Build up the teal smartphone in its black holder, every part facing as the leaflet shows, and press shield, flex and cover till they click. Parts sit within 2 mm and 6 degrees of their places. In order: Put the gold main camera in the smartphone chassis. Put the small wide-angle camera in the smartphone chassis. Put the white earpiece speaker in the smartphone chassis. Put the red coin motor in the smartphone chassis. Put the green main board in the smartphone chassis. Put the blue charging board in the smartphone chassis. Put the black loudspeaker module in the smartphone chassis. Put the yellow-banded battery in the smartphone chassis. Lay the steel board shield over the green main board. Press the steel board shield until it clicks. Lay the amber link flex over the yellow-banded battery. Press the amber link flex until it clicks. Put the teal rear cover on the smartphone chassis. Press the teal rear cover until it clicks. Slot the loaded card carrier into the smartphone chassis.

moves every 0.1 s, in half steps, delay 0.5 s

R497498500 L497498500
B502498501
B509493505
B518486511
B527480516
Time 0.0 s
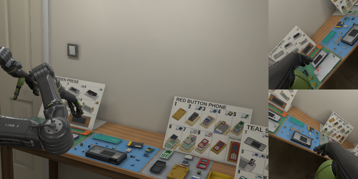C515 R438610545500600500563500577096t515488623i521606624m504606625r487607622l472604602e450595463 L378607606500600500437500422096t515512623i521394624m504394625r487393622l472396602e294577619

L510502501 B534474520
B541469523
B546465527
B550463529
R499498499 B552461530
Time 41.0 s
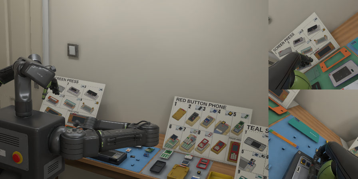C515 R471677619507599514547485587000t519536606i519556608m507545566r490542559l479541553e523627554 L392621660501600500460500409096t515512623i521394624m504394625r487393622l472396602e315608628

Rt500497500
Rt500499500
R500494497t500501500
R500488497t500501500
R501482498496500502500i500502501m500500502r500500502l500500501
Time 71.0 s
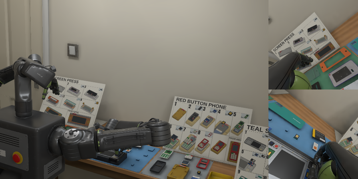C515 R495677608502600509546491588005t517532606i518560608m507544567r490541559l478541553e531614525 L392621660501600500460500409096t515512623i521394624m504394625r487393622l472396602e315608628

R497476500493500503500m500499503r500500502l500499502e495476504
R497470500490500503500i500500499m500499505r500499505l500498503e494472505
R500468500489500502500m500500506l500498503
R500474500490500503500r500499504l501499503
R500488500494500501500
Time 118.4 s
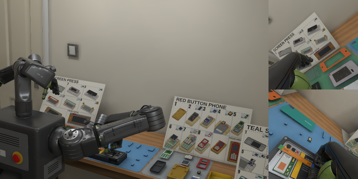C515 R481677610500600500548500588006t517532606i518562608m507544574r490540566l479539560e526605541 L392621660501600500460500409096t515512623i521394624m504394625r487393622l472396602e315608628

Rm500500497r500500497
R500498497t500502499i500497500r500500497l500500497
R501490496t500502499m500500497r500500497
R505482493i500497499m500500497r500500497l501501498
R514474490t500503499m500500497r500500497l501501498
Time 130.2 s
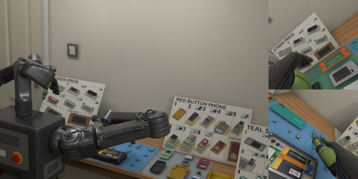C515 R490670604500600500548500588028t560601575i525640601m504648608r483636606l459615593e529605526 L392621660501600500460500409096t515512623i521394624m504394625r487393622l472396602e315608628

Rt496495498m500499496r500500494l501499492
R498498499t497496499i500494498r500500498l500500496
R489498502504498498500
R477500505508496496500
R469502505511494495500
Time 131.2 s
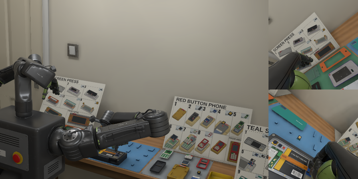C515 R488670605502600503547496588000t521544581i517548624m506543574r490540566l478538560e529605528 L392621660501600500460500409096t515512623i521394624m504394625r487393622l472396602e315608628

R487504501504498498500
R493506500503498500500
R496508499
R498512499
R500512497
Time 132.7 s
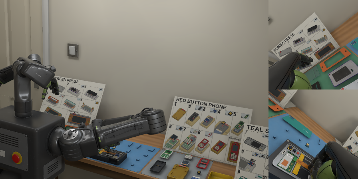C515 R479673608508598519541480589000t521544581i518545624m506543574r490540566l478538560e527607538 L392620659501600500460500409096t515512623i521394624m504394625r487393622l472396602e315608628

R500468497i500502501
hold
R501494498
hold
hold
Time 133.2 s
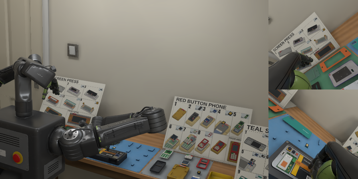C515 R479670608507598517541482590000t521544581i517547624m506543574r490540566l478538560e527605537 L392621660501600500460500408096t515512623i521394624m504394625r487393622l472396602e315608628

R498498499
Rt500500508i499508502
Rt498492529i497527504
Rt495468542i497545502
Rt495450532i499545497l501501499
Rt497456513i501529495
Rt499474499
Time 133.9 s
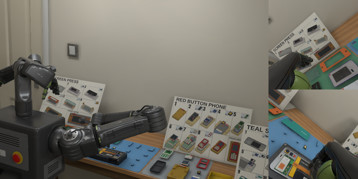C515 R479667608507598517541482590000t521544581i517548625m506543574r490540566l478538560e527603536 L392621660501600500460500409096t515512623i521394624m504394625r487393622l472396602e315608628

Rt499490497
hold
hold
Rt500499500
hold
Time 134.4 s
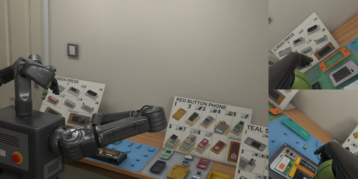C515 R479667608507598517541482590059t516498626i515601625m506543574r490540566l478539559e527603536 L392621660501600500460500409096t515512623i521394624m504394625r487393622l472396602e315608628

hold
R497490515t500515501i499485501
R493486534501500498500t500512502i499484500
R489490553t500511500i500487495
R484498570504502498500t500508495i501487482
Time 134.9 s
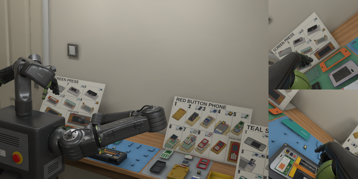C515 R479667608507598517541482590072t515488623i516605624m506543574r490540566l479539559e527603536 L392621660501600500460500409096t515512623i521394624m504394625r487393622l472396602e315608628

R482504583506502499500t500510488i501489484e467494570
R481508592506500499500t501512483i500497492
R481512595507500497500t501510487i501498498
R483514589t499507500i501493498m500500499r500500499
R489508553504500498500t499500501i500498499m500500501r500500499
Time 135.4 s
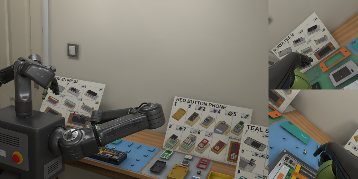C515 R478665613508598517541481590052t515499625i515590624m506543574r490540566l479539559e524601542 L392621660501600500460500409096t515512623i521394624m504394625r487393622l472396602e315608628

Rt500505497i500496499m500500499
Rt501513492i501491496m500500497r500500497l500500498
R502498497t500497501i500499500m500501500r500500501l501500500
Rt500498500i500500501m500495502r500500501
Rt500497500m500500507r500500501l500500501
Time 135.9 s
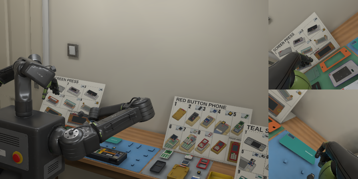C515 R474668638510597520541478588029t516517608i516577608m506543574r490540566l479539559e514603561 L392621660501600500460500409096t515512623i521394624m504394625r487393622l472396602e315608628

Rm499504511
Rm499504511
Rm499506511
Ri500500499m500507511
Rm500508511
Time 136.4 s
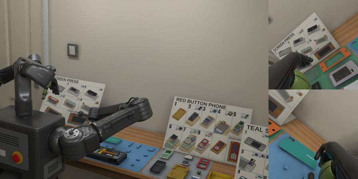C515 R473669643510597522541476588022t516520608i517571607m506542574r490540565l479539559e513603563 L392621660501600500460500408096t515512623i521394624m504394625r487393622l472396602e314608628

Rm499509510
Rm500510510
Rm500512509
Rm500513508
Rm500514507
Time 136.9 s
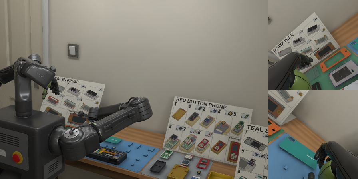C515 R473669643510597522541476588022t516522606i517571607m505546588r490540565l478539559e513603563 L392621660501600500460500409096t515512623i521394624m504394625r487393622l472396602e315608628

Rm500514506
R500500503m500515505
R493506530503502500500m500512504
R488514558m500508504
R487516562503500500500m501506504
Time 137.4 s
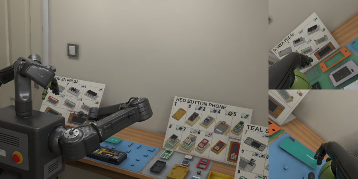C515 R473669643510597522541476588030t516522606i518572606m505562605r490540565l478539559e513603563 L392621660501600500460500409096t515512623i521394624m504394625r487393622l472396602e315608628

R490516552503500500500m501505504
R492516539504500498500m500505503
R494516525m500505503
R499510512m500505503
Rm501505503
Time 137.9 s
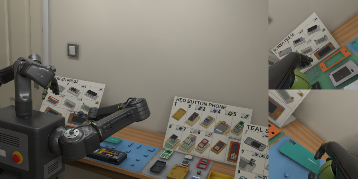C515 R472671650511597522542475588042t516522606i517571606m504585615r490540565l478539559e510605568 L392621660501600500460500409096t515512623i521394624m504394625r487393622l472396602e315608628

Rm501505502
Rm500506502
Rm500506502
Rm500506502
hold
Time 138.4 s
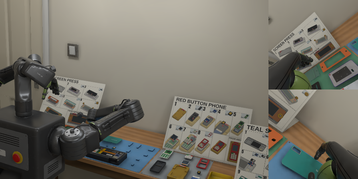C515 R470675660512596524541474587046t516522606i517571606m504594621r490540565l478539559e505609574 L392621660501600500460500409096t515512623i521394624m504394625r487393622l472396602e315608628

Rm501502500
hold
hold
hold
R502496497
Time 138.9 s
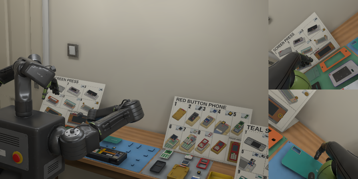C515 R470675660512596524541473587051t516522606i517571606m503605625r490540565l478539559e505609574 L392621660501600500460500409096t515512623i521394624m504394625r487393622l472396602e314608628

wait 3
R501508498
R501518498
R500520497
R500516497
R501512498500502500500
R501508498
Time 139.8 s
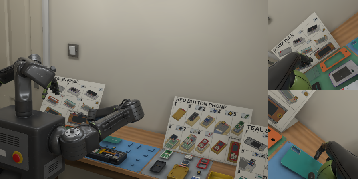C515 R471675659512596524541473587052t516522606i517571606m504607625r490540565l478539559e505609574 L392621660501600500460500409096t515512623i521394624m504394625r487393622l472396602e315608628

R501504498
hold
R503498500
R503498502
hold
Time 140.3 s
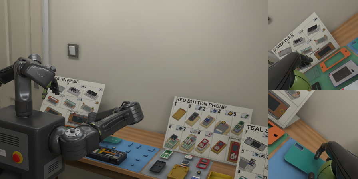C515 R471680660512596524542473587052t516522606i517571606m504607625r490540565l478539559e505612575 L392621660501600500460500409096t515512623i521394624m504394625r487393622l472396602e315608628

hold
hold
R501498498
Rm500493501
hold
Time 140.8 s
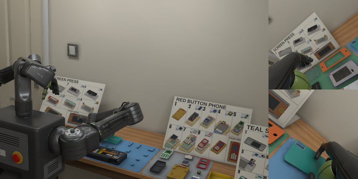C515 R471681660512596524542473587052t516522606i517571606m504607625r490540565l478539559e504613575 L392621660501600500460500409096t515512623i521394624m504394625r487393622l472396602e315608628

Rm500493501
Rm500493501
Rm501493500
Rm502493500
Rm502493500
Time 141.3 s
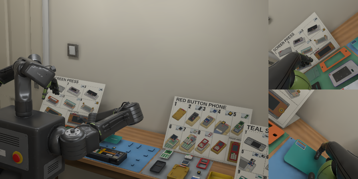C515 R471681660512596524542473587052t516522606i517571606m504605625r490540565l478539559e504613575 L392621660501600500460500409096t515512623i521394624m504394625r487393622l472396602e315608628

Rm502493500
Rm501493500
Rm500493500
Rm500494500
Rm500494500
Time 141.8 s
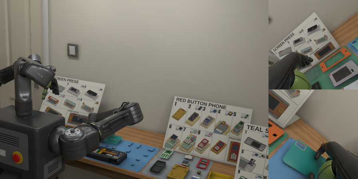C515 R471681660512596524542473587047t516522606i518570606m503597626r490540565l478539559e504613575 L392621660501600500460500409096t515512623i521394624m504394625r487393622l472396602e315608628

hold
hold
hold
hold
Rm501506500
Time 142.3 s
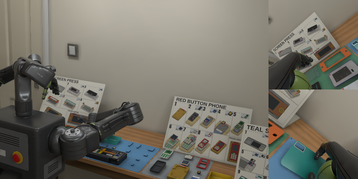C515 R471681660512596524542473587042t516522606i518570606m503587625r490540565l478539559e504613575 L392621660501600500460500409096t515512623i521394624m504394625r487393622l472396602e315608628

hold
Rm501507500
Rm501507500
Rm501507500
Rm501507500
Rm500507500
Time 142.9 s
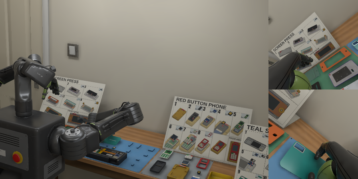C515 R471681660512596524542473587043t516522606i518571606m503587626r490540565l478539559e504613575 L392621660501600500460500409096t515512623i521394624m504394625r487393622l472396602e315608628

hold
hold
R501498498499500502500
R501498498495500504500
R501498498
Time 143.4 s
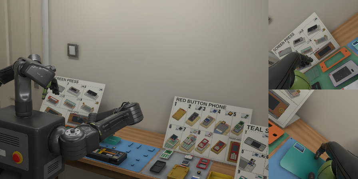C515 R471681660512596524542473587048t516522606i518571606m504599626r490540565l478539559e504613575 L392621660501600500460500409096t515512623i521394624m504394625r487393622l472396602e315608628

hold
hold
Rm501493501
hold
Rm500493500
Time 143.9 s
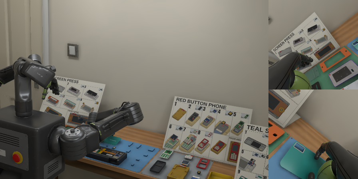C515 R471681660510597522542476587050t516522606i517571606m503602626r490540565l478539559e504613575 L392621660501600500460500409096t515512623i521394624m504394625r487393622l472396602e315608628

Rm500493500
Rm500493500
Rm501493500
Rm501493500
Rm501493499
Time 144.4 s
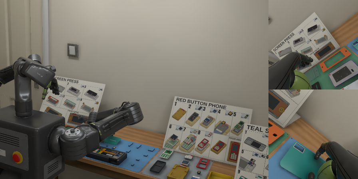C515 R471681660510597521542476587048t516522606i517570606m504597626r490540565l478539559e504612575 L392621660501600500460500409096t515512623i521394624m504394625r487393622l472396602e315608628

hold
hold
hold
hold
Rm501507501
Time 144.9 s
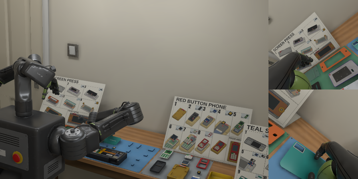C515 R471681660510597521542476587042t516522606i518570606m503587626r490540565l478539559e504612575 L392621660501600500460500409096t515512623i521394624m504394625r487393622l472396602e315608628

hold
Rm501507500
Rm501507500
Rm501507500
Rm500507500
Rm500507499
hold
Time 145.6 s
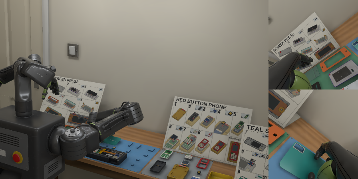C515 R471681660510597521542476587044t516522606i518571606m503589626r490540565l478539559e504613575 L392621660501600500460500409096t515512623i521394624m504394625r487393622l472396602e315608628

hold
R501500498497500500500
R501500498496500502500
hold
hold
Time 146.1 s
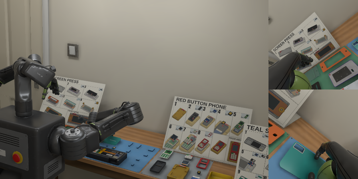C515 R471681660510597521542476587049t516522606i517571606m503600626r490540565l478539559e504612575 L392621660501600500460500409096t515512623i521394624m504394625r487393622l472396602e315608628

Rm501493501
hold
Rm500493500
Rm500493500
Rm500493500
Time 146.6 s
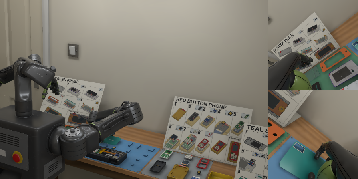C515 R471681660510598520542478588050t516522606i517571606m503602625r490540565l478539559e504612576 L392621660501600500460500409096t515512623i521394624m504394625r487393622l472396602e315608628

Rm501493500
Rm501494500
Rm501494500
Rm501495500
Rm501496500
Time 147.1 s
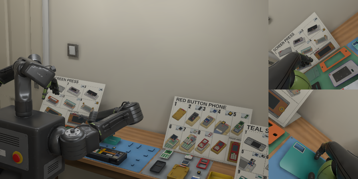C515 R471681660510598520542478588045t516522606i517570606m503593625r490540565l478539559e504612575 L392621660501600500460500409096t515512623i521394624m504394625r487393622l472396602e315608628

hold
hold
Rm501507501
hold
Rm501507500
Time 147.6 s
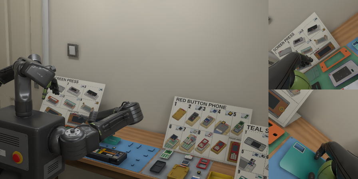C515 R471681660510598520542478588041t516522606i518570606m503585625r490540565l478539559e504612575 L392621660501600500460500409096t515512623i521394624m504394625r487393622l472396602e315608628

Rm501507500
Rm500507500
Rm500507500
Rm500506499
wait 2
R501498498496500502500m501501500
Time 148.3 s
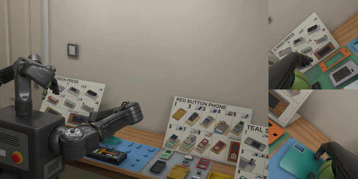C515 R471681660510598520542478588046t516522606i518571606m504593626r490540565l478539559e504612575 L392621660501600500460500409096t515512623i521394624m504394625r487393622l472396602e315608628

R500500500493500503500
hold
hold
Rm500493501
hold
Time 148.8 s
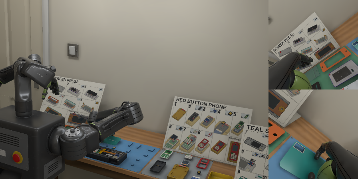C515 R471681660510598520542478588050t516522606i517571606m503602625r490540565l478539559e504612575 L392621660501600500460500409096t515512623i521394624m504394625r487393622l472396602e315608628

Rm500493500
Rm501493500
Rm501493500
Rm501493500
Rm501493500
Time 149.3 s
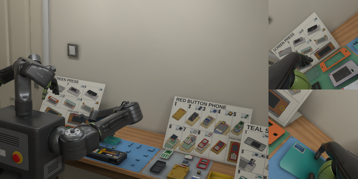C515 R471681660508598517543481588050t516522606i517571606m504601625r490540565l478539559e504612576 L392621660501600500460500409096t515512623i521394624m504394625r487393622l472396602e315608628

Rm502493500
hold
Rm502493500
hold
hold
Rm501507500
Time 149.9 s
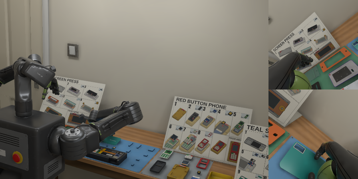C515 R471681660508598517543481588045t516522606i518570606m503592625r490540565l478539559e504612576 L392621660501600500460500409096t515512623i521394624m504394625r487393622l472396602e315608628

Rm501507500
hold
Rm501507500
Rm500506500
hold
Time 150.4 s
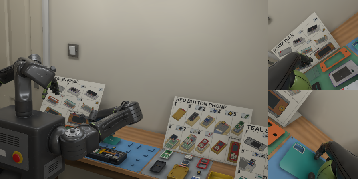C515 R471681660509598517543481588043t516522606i518570606m504589625r490540565l478539559e504612576 L392621660501600500460500409096t515512623i521394624m504394625r487393622l472396602e315608628

hold
hold
hold
R501498498499500502500
R501500498496500502500
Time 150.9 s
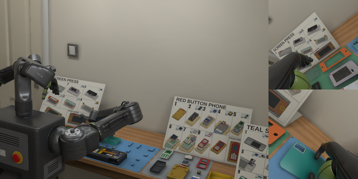C515 R471681660508598517543481589049t516522606i518570606m504601625r490540565l478539559e504612576 L392621660501600500460500409096t515512623i521394624m504394625r487393622l472396602e315608628

R501500498496500502500
hold
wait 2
Rm501499501
hold
Rm502499501
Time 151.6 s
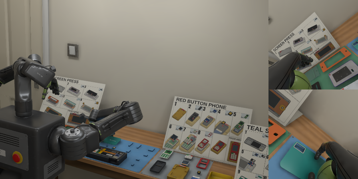C515 R471681660507599514543484589050t516522606i518571606m504602625r490540565l478539559e504612576 L392621660501600500460500409096t515512623i521394624m504394625r487393622l472396602e315608628

hold
Rm502499500
Rm502501500
Rm501502500
Rm501503501
Rm501503501
Rm500502500
Rm499500500
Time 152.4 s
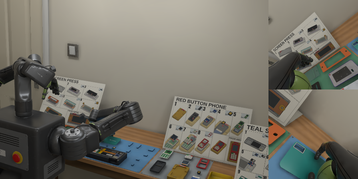C515 R471681660507599515543484589050t516522606i518570606m504602626r490540565l478539559e504612576 L392621660501600500460500409096t515512623i521394624m504394625r487393622l472396602e315608628

Rm500498500
hold
Rm501496499
Rm501494499
Rm501493499
Rm501496500
Rm501499502
hold
R501500496m500506501
R499500494m500508500
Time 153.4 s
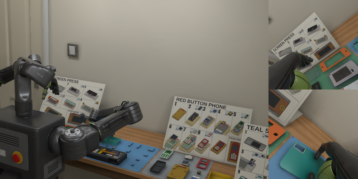C515 R471681660507599514543484589050t516522606i518570606m504602625r490540565l478539559e504612576 L392621660501600500460500409096t515512623i521394624m504394625r487393622l472396602e315608628

R501496496m500510500
R501488496m501504500e500488497
R499474494m501497500e498480496
R498466496m500494500
R501466498
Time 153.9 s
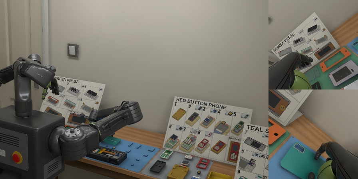C515 R471681660507599515543484589050t516522606i518570606m504603626r490540565l478539559e504612576 L392621660501600500460500409096t515512623i521394624m504394625r487393622l472396602e315608628

R504472501m500498500
R503482502
hold
hold
hold
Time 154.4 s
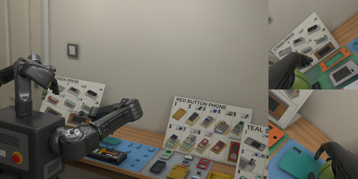C515 R470676659507599514543484589051t516522606i517571606m504605626r490540565l478539559e504609575 L392621660501600500460500409096t515512623i521394624m504394625r487393622l472396602e315608628

Rt499493505i498514510m501453483r500500501
Rt499487513i497523519m502441452
Rt500477517i498530515m503455454
Rt500475511i500520505m501487474
Rt500481503i501505500m501498493
Ri501502499m500499495
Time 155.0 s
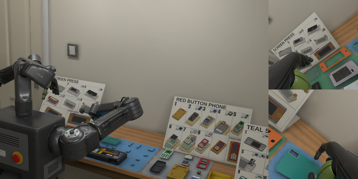C515 R471673660507599514543484589050t516521606i517571607m503601626r490540565l478539559e504607574 L392621660501600500460500409096t515512623i521394624m504394625r487393622l472396602e315608628

Rt500496499i500502499
hold
Rm500500499
hold
hold
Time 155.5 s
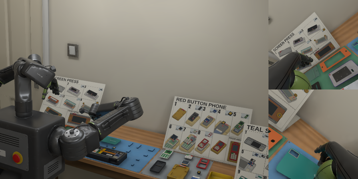C515 R471673660507599514543484589069t515490624i515603625m506544578r490540566l478539559e504607574 L392621660501600500460500409096t515512623i521394624m504394625r487393622l472396602e315608628

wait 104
Rt500507502i500488502
Rt500512502i500482497
Ri500484495
Rt500510498i501485483
Rt500509494i501489486
Rt500510489i500497493
Rt501511484i500499498
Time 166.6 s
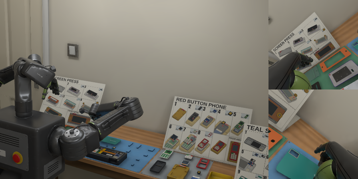C515 R471673660507599514543484589064t515491624i515597625m506543574r490540566l478539559e504607574 L392621660501600500460500409096t515512623i521394624m504394625r487393622l472396602e315608628

Rt500509490i500498499
Rt500507504i501490497m500500498r500500498l500500499
Rt499497504i500499500m501500500r500501500l501500500
Rt500500495r500500501
Rt500499492m500500501r500500501l500500501
